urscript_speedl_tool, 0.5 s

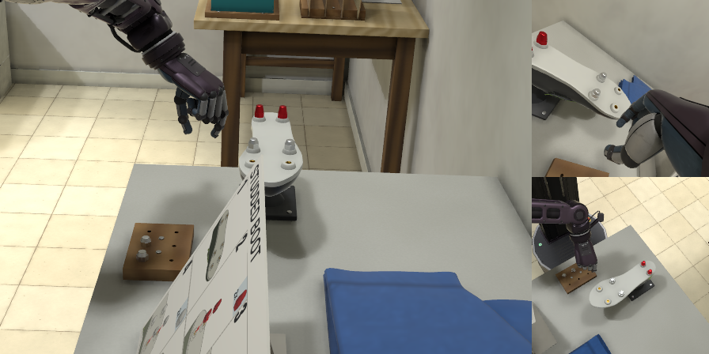R -75 500 1217, 1 100 0, 97 0 -26, 16, tips 12 19 104, 13 60 105, 5 36 58, -8 34 51, -18 33 46. Base. Camera 1499, 2 43 90, 100 -4 0

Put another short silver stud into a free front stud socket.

speedl(in_tool([-0.081, -0.101, 0.175, -0.01, 0.00, -0.58]), a=5)
rq_move(198)
set_thumb([0.000, 0.000, 0.000])
set_index([0.000, 0.000, 0.000])
set_middle([0.000, -0.001, 0.005])
set_ring([0.000, 0.000, 0.002])
set_little([0.000, -0.001, 0.005])
set_base([0.000, 0.000, 0.000])
